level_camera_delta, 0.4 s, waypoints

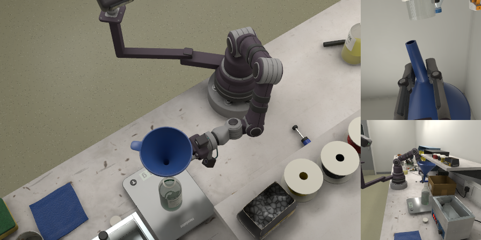R -60 1061 499, -86 -5 -51, 50 11 -86, 17. Camera 1292, -2 86 50, 100 2 0

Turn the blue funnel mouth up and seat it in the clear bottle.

R505517490488497496493
